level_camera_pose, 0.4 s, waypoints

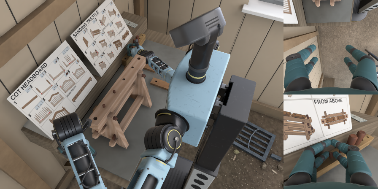R -82 1106 1230, -54 34 77, 82 0 57, 0, tips 19 -6 131, 19 7 130, -19 13 131, -19 -11 131. L -224 807 345, -9 99 5, 89 10 -45, 72, tips 19 44 131, 19 -44 131, -19 -44 131, -19 44 131. Base. Camera 1201, 0 80 60, 100 0 0
R479777557446534577582500557000t500500500i500500500m500500500r500500500 L444702336491599505589510455072t500500500i500500500m500500500r500500500 B500500500

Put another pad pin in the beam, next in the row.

R479762554442535573578499562000t500502499i500497498m500494498r500506498 L444702336491599505589510455073r500501500
